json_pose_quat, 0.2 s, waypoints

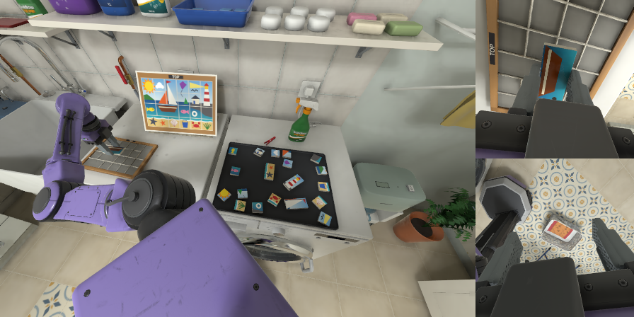R 257 -561 464, 0 0 -100, 0 -100 0, 94. L -16 763 68, 2 -2 -100, -75 -66 0, 37. Base. Head 50 52. Camera 98 58 609, 39 47 -79, 77 -64 0
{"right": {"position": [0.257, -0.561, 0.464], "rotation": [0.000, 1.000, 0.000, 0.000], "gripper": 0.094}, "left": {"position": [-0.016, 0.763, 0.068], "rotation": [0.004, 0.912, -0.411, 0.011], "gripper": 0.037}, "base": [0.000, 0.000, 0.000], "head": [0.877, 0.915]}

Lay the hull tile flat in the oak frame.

{"left": {"position": [-0.053, 0.784, 0.060], "rotation": [0.002, 0.899, -0.438, 0.002], "gripper": 0.000}, "base": [0.000, 0.000, 0.001], "head": [0.875, 0.915]}
